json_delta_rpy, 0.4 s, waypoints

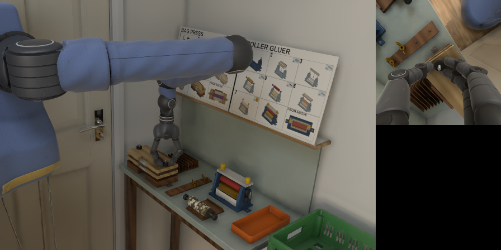R 713 -101 108, 0 -3 -100, -62 79 -2, 24, tips 0 -24 177, 15 23 178, -15 22 178. Base. Camera -421 -1088 837, 74 57 -35, 63 -78 5

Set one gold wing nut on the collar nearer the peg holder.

{"arm": {"position": {"x": 2.4, "y": -4.4, "z": 35.5}, "grip": 0.15, "thumb": {"thumb_x": 0.0, "thumb_y": 2.5, "thumb_z": 0.0}, "index": {"index_x": 0.0, "index_y": -2.2, "index_z": 0.0}, "middle": {"middle_x": 0.0, "middle_y": -0.9, "middle_z": 0.5}}, "base": {"forward": 0.0, "left": -0.1, "turn_left": 0.0}}
